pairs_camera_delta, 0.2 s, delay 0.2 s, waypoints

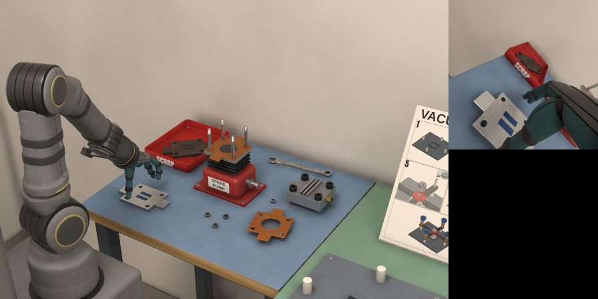R -195 84 1775, 5 85 53, 56 -46 69, 81, tips 13 -10 103, 17 88 105, 3 89 105. Camera 1847, -4 -85 -52

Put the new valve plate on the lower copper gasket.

position x=+2 y=+12 z=+7 thumb thumb_x=+0 thumb_y=+0 thumb_z=+0 index index_x=+0 index_y=+1 index_z=+0 middle middle_x=+0 middle_y=+0 middle_z=+0
